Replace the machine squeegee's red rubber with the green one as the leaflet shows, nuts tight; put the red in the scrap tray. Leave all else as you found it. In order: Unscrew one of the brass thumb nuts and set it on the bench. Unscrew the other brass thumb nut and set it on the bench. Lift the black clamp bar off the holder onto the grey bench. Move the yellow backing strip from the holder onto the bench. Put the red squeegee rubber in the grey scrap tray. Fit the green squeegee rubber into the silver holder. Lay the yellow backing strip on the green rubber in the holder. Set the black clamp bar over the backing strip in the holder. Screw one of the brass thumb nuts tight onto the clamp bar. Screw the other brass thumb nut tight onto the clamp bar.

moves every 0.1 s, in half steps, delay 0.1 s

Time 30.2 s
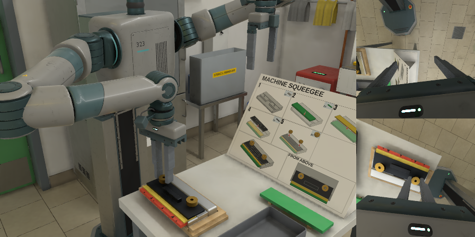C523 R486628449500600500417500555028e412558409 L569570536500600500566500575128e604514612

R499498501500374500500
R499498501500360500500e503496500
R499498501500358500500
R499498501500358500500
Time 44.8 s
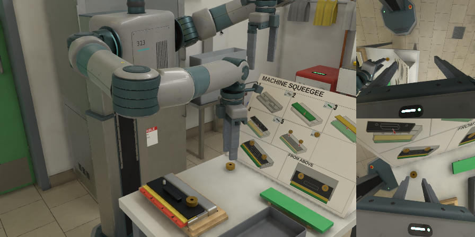C523 R535624477500600500509500400044e472552420 L569570536500600500566500575128e604514612

R453484421500600500500e421486466
R450494418500604500500
R449498417501606501500
R450498418500606500500
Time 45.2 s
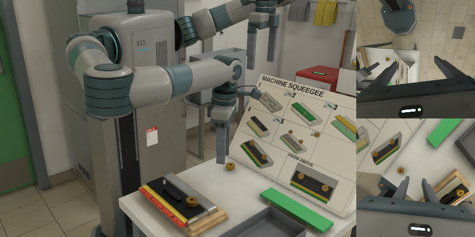C523 R527623463500600500453500412044e458550414 L569570536500600500566500575128e604514612

R450498418500606500500
R450498418499606501500
R450500418499606501500
R450500418499606501500e424500485
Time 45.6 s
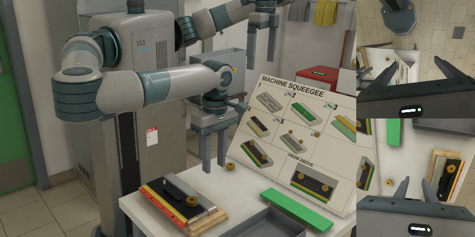C523 R519622450500600500411500455044e444551410 L569570536500600500566500575128e604514612

R452500417500606500500e425498489
R452498417500606500500e427498491
R452498420500606500500e430500494
R453498424500600500500e437502496
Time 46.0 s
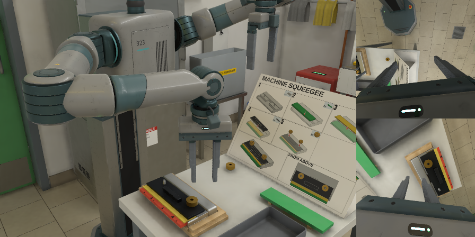C523 R511623434500600500402500522044e431551409 L569570536500600500566500575128e604514612

R458498430499592501500e445500499
R467498443499574501500
R475498461499554501500
R485498478500532500500
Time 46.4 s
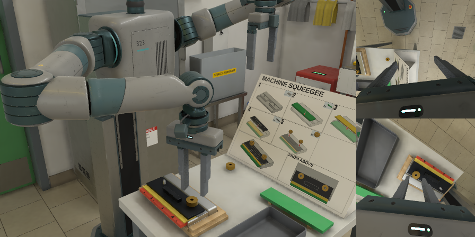C523 R506623426500600500418500557044e422551409 L569570536500600500566500575128e604514612

hold
R497498497
hold
hold
hold
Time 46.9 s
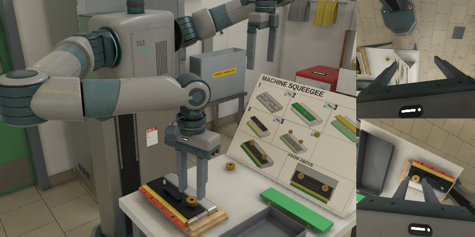C523 R505623424500600500422500562044e421551409 L569570536500600500566500575128e604514612

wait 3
R497510503499500501495
R497522503
R498530504
R500526503
R500516503
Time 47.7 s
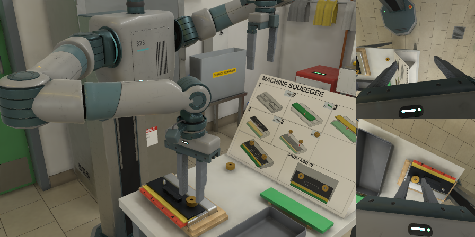C523 R505626424499600500422500562039e422553409 L569570536500600500566500575128e604514612

hold
hold
hold
R499498501499500499461
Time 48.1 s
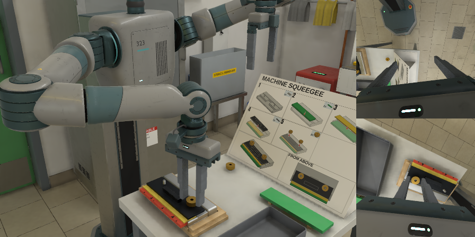C523 R505628424499600500422500562039e422553409 L569570536500600500566500575128e604514612

hold
hold
R499498501500500500500
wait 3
R499498501500454500500
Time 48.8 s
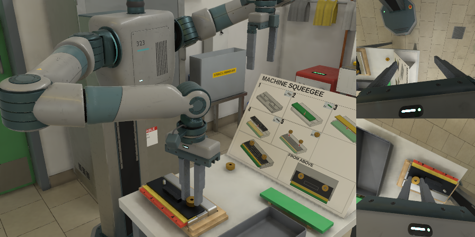C523 R505628424500600500422500562028e422553409 L569570536500600500566500575128e604514612

R499498501500408500500
R499498501500370500500e506496500
R499498501500358500500
R499498501500356500500
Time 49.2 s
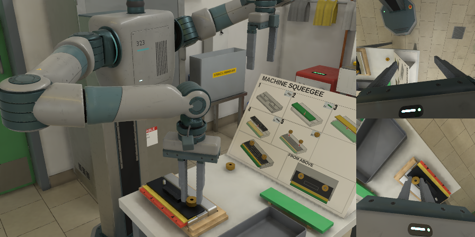C523 R505628424500600500400500507027e422553409 L569570536500600500566500575128e604513612

R499498501500354500500
R499498501500354500500e504496499 Le499502499
R499498501500354500500
R499498501500354500500
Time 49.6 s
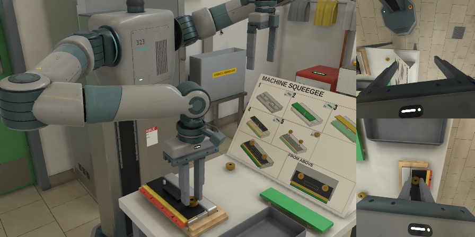C523 R505628424500600500428500431027e421553409 L569570536500600500566500575128e604513612

R499498501500354500500
R499498501500354500500e504494499
R499498501500354500500
R500498503500354500500
